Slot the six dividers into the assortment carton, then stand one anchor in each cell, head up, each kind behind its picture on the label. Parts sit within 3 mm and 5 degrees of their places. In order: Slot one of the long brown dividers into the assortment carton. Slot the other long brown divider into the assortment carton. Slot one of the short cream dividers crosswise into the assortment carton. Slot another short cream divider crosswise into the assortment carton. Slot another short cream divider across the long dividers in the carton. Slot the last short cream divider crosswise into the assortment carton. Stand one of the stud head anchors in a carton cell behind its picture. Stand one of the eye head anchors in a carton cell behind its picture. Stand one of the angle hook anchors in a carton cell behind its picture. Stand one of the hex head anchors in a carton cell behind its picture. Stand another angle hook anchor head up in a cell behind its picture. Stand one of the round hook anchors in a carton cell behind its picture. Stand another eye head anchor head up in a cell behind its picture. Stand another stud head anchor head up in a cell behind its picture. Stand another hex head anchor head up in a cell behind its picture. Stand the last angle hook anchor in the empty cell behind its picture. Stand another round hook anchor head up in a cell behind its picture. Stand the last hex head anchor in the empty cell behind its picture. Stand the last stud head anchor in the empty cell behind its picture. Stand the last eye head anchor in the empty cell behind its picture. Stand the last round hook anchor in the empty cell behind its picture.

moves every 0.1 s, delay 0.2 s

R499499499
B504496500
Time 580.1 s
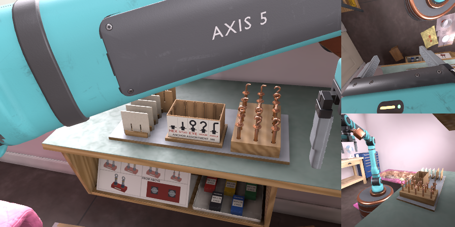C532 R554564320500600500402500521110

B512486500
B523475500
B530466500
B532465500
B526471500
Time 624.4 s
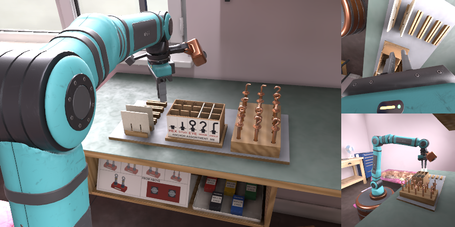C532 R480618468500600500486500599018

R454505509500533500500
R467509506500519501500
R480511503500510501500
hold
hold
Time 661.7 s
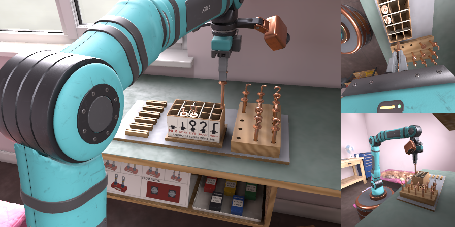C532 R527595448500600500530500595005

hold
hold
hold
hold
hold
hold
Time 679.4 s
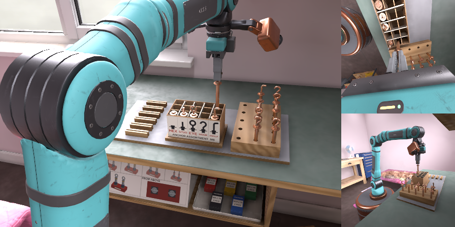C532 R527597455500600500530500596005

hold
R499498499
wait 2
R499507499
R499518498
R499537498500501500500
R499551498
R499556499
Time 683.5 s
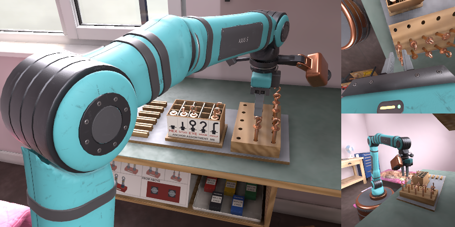C532 R553615433500600500530500595022

hold
hold
R499504500
R500510500
R500518500
R500522500
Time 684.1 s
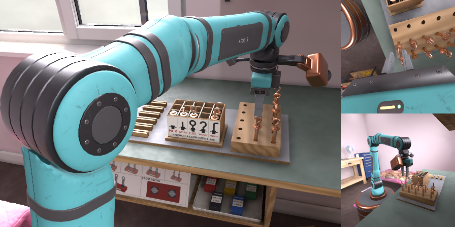C532 R553615433500600500530500595022

R499520500
R499515500
R499508499500499499500
hold
hold
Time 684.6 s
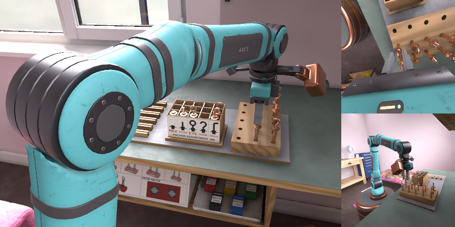C532 R553623434500600500530500595022

R499499499500500500478
hold
hold
hold
R499498499
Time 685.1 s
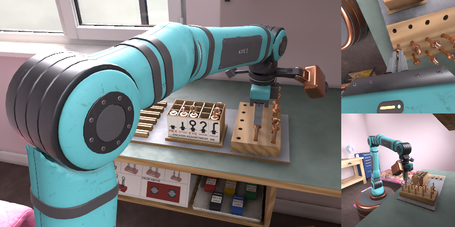C532 R553623433500600500530500595006

R499491499
R498481500
R498462500
R496444501
R491430502
R485425504
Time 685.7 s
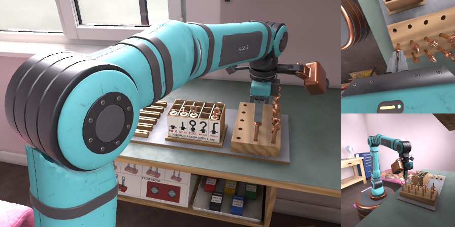C532 R553617434500600500530500595006

R472428509
R460436514
R445453520
R435470524
R429488526
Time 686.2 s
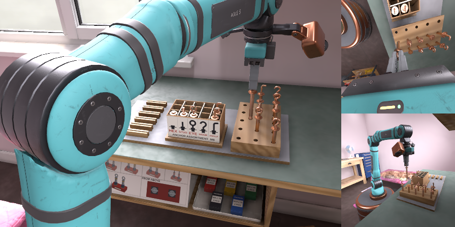C532 R545591437500600500530500595006

R430502526
R442517521
R458528515
R476529508
R488524503
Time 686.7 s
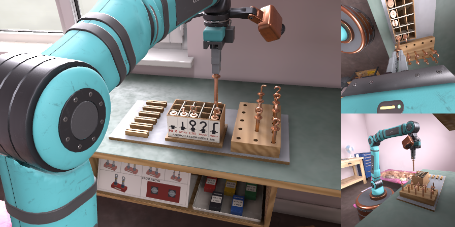C532 R521589448501600500530500595006

R495514501
R498507500
hold
hold
hold
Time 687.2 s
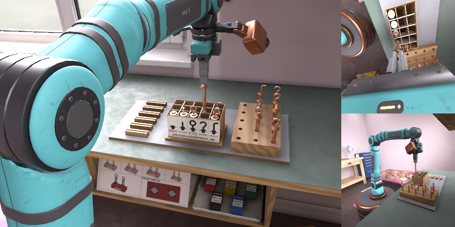C532 R517597449500600500530500595006

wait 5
R500499498
hold
hold
hold
R499507499
R499518498
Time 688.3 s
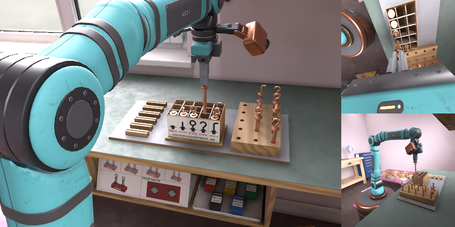C532 R517598449500600500530500595006

R499536498
R499550498
R499556499
R499553499
R499540499
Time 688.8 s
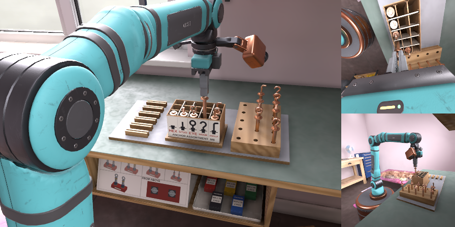C532 R517611449500600500530500595006

R499528499
R500515499
hold
hold
hold
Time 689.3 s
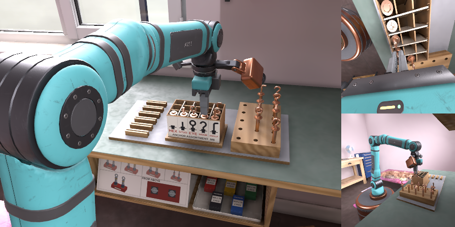C532 R517622449500600500530500595006

R499500499500501500516
hold
hold
hold
hold
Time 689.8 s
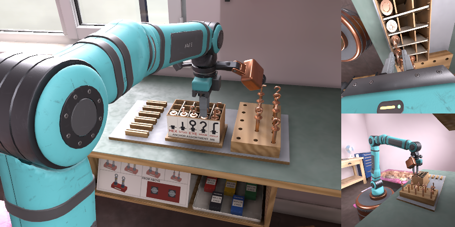C532 R517623449500600500531500595022

R500492500
R500484500
R503470499
R508462498
R525465497
R542475496
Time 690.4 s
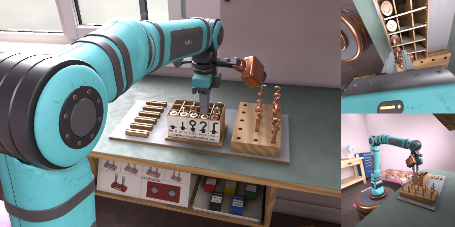C532 R517618449500600500531500595022

R559487496
R568494495
R572497494
R570498494
R561503495
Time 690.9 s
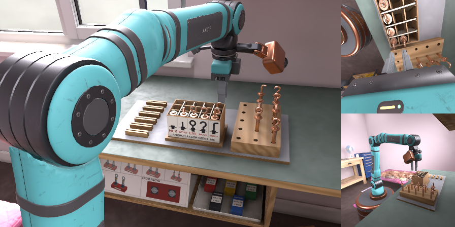C532 R535610447499600500531500595022

R549508495
R532511497
R517512497
R507509499
hold
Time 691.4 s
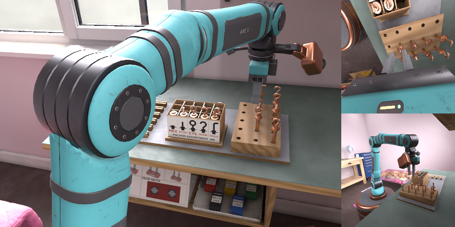C532 R556613445499600500531500595022

R500501499
hold
hold
R499504501500499499500
R499510502
R499517502
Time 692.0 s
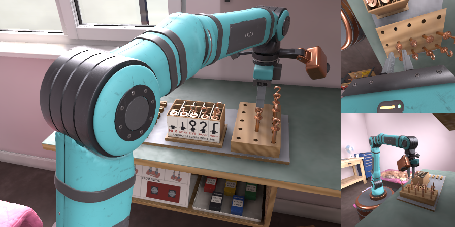C532 R557615445500600500531500595022

R499522501
R499520500
R499516499
hold
hold
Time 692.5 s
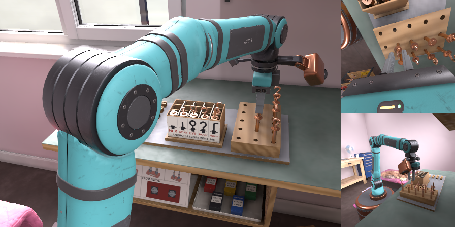C532 R557622445500600500530500595022

hold
R499499499500500500478
hold
hold
hold
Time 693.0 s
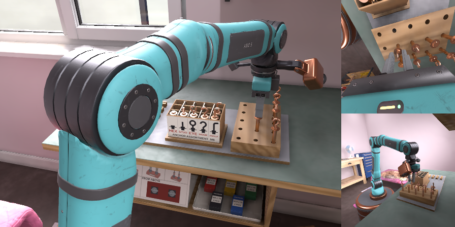C532 R557624445500600500530500595010

R499497499
R499491499
R499482499
R498464500
R497448500
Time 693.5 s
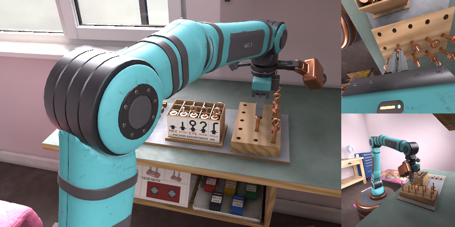C532 R557623445500600500530500595006

R492434501
R486428503
R475429506
R464435509
R449450512
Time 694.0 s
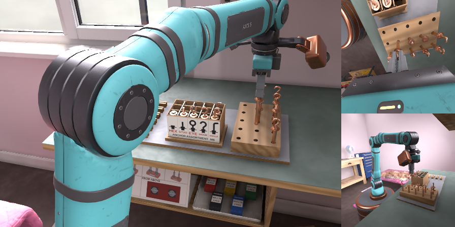C532 R555602446500600500530500595006

R438466515
R429481518
R426491519
R426500518
R431508517
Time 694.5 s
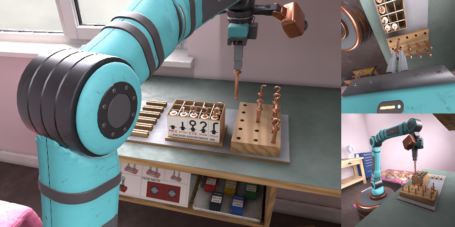C532 R535587452501600500530500595006

R445519513
R461528509
R478528505501500501500
R489524502
R496514500
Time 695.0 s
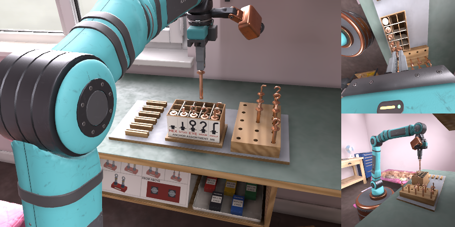C532 R513592459501600499530500595006

hold
hold
hold
hold
hold
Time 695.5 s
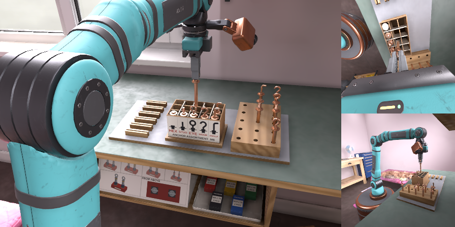C532 R512598460500600500530500595006

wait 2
R499507499
R500518499
R500537499500501500500
R500551499
R499556499
R499552499
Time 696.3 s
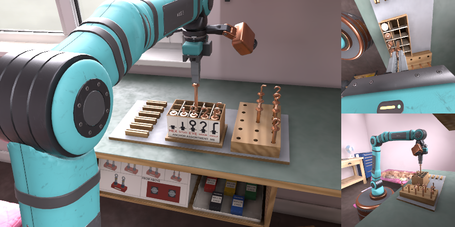C532 R512604460500600500530500595006

R499539498
R499527498
R500515499
hold
hold
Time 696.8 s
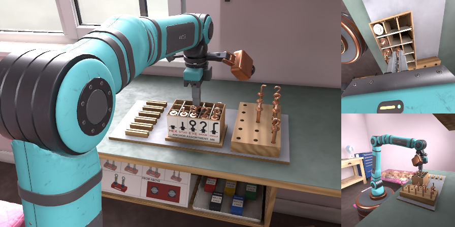C532 R512621459500600500531500595006

hold
R499500499500500500516
hold
R499499499
hold
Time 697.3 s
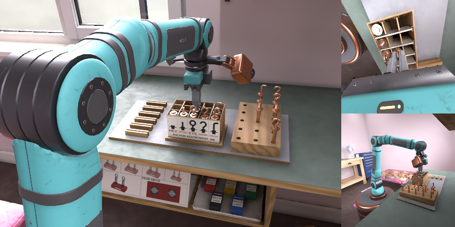C532 R512623459500600500531500595022

R500497499
R500492499
R500484499
R502472499
R507463499
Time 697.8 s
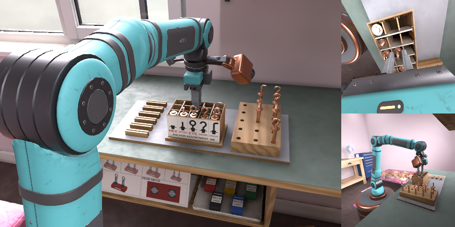C532 R512622459500600500531500595022

R522466499
R539475499
R555486499
R565493498
R571497498
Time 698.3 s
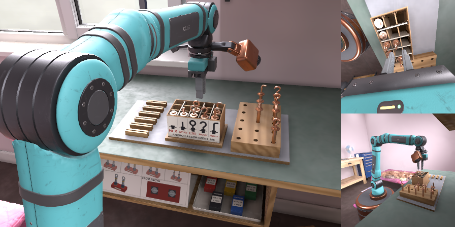C532 R519611459500600500531500595022

R572498498
R571499497500500499500
R567499498
R558503498
R546508498
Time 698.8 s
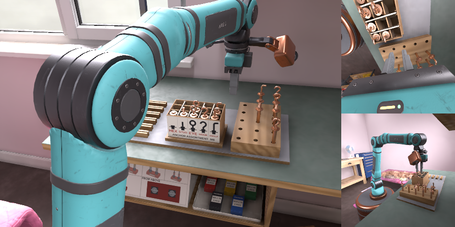C532 R545610458499600500531500595022

R529511498
R516511499
R506507499
hold
hold
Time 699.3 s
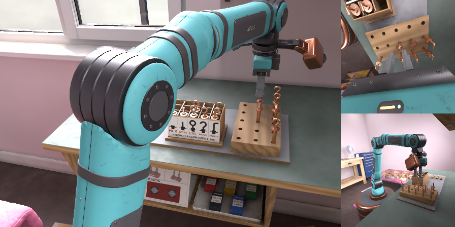C532 R560614457500600500531500595022

hold
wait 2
R499505500500499500500
R499511501
R499519501
R499523501
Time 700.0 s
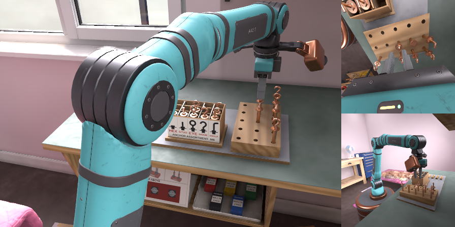C532 R561615457500600500530500595022

R499521500
R499516500
R499509499
R499504499
hold
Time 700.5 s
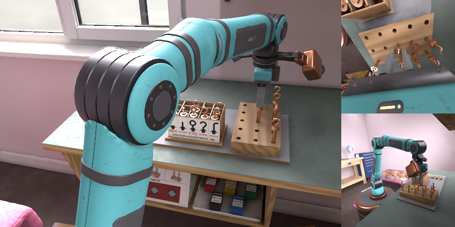C532 R561623457500600500530500595022

R499499499500500500478
hold
hold
hold
R499497500
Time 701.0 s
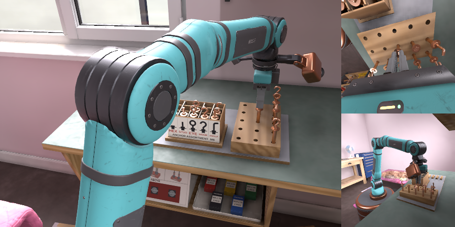C532 R561624457500600500530500595007

R499491500
R499482499
R498465499
R497449499
R493436500
R487430500
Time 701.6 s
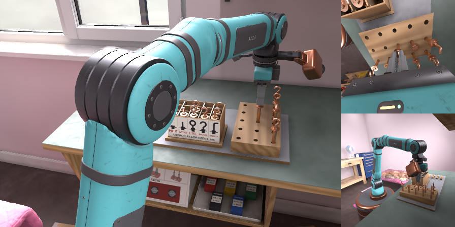C532 R561619457500600500530500595006

R476430500
R465434500
R451448500
R438464501
R429479502
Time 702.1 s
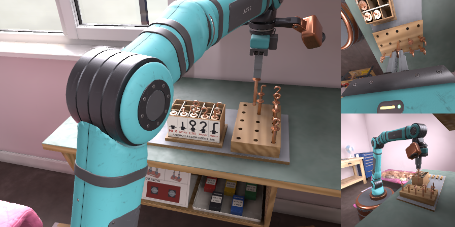C532 R554594458500600500530500595006

R425490503
R423495502
R423499502
R425503502
R430510502
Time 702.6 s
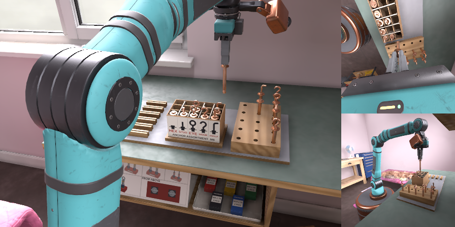C532 R527587460500600500530500595006

R445520501
R462528500
R479527500
R490522499
R496513499
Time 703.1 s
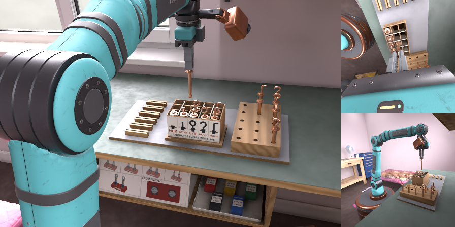C532 R505593462500600500530500595006

R499506499
hold
hold
hold
hold
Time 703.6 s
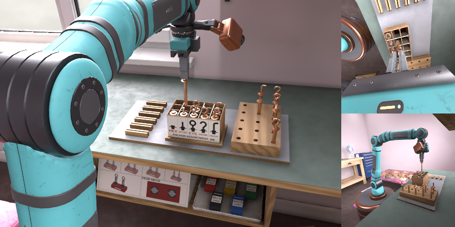C532 R504598462500600500530500595006

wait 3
R499507499
R500518499
R500537499
R500551499
R499556499
R499552498
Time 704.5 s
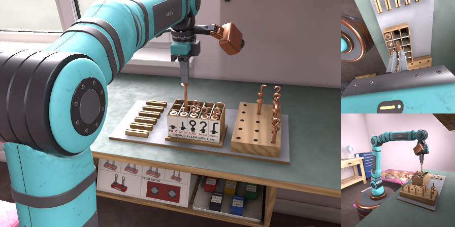C532 R504605462500600500530500595006

R499540498
R500527498
R500515499
hold
hold
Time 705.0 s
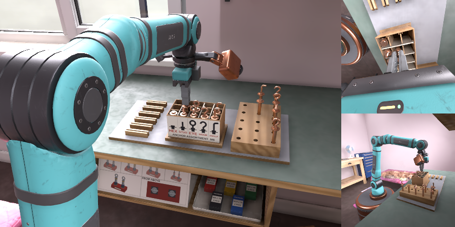C532 R504622462500600500530500595006

hold
R499499499500501500516
hold
hold
hold
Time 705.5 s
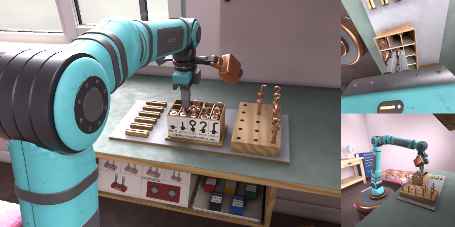C532 R504623462500600500530500595023

R500497499
R500491500
R501482500
R508470501
R519462502
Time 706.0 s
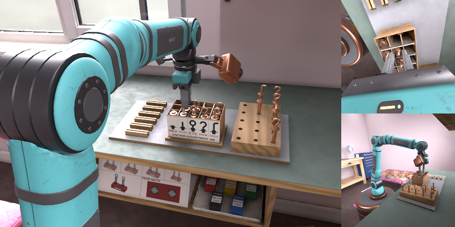C532 R504622462500600500531500595022

R538467505
R556478508
R570490510
R577496511
R579498511
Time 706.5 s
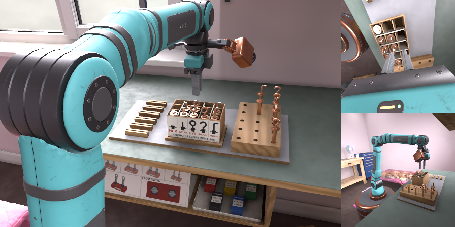C532 R518611464500600500531500595022

R580498510
R579499510
R576499510501500499500
R568501509
R556504508
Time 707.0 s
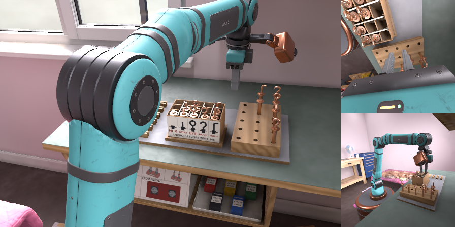C532 R549611467499600500530500595022

R538507505
R522510503
R509508501
hold
hold
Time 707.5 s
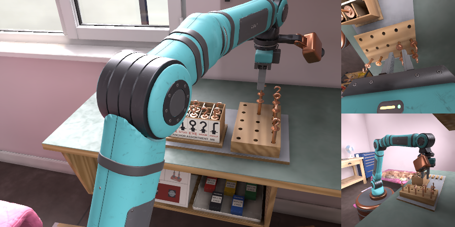C532 R564614469500600500530500595022

hold
hold
R500506500
R500513501500499500500
R500523501
R500528501
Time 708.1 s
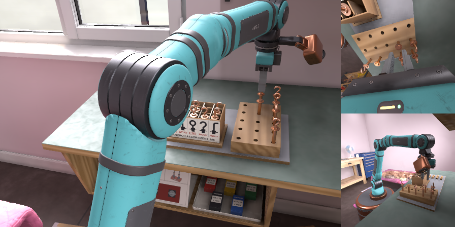C532 R564616469500600500530500595022

R499526500
R499520500
R499512499
hold
hold
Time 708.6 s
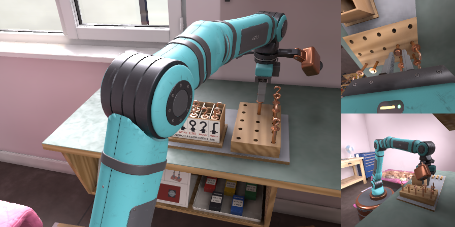C532 R565625469500600500530500595022

hold
R499498499500500500478
hold
hold
hold
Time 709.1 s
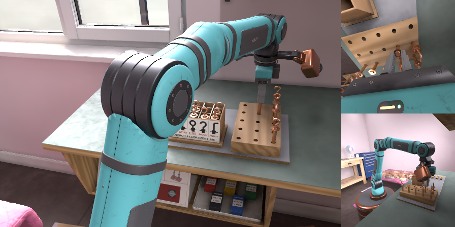C532 R565626469500600500530500595012

R499497500
R499492500
R499483500
R498466499
R497449499
R493436498
R487429498
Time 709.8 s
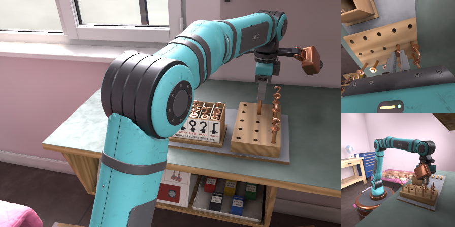C532 R565621469500600500530500595012

R477429497
R465434495
R451448494
R439464492
R430480492
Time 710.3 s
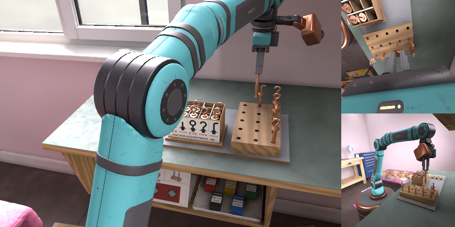C532 R558596469500600500530500595012

R425490491500500500500
R423495491
R423497490
R423498490
R423499490
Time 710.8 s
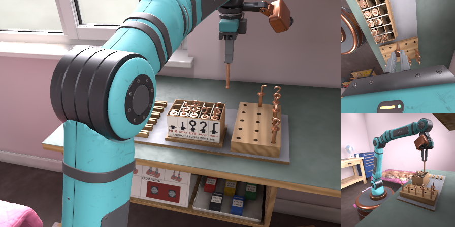C532 R531589467500600500530500595012

R426504491
R431509492
R446519493
R462527495
R479527497
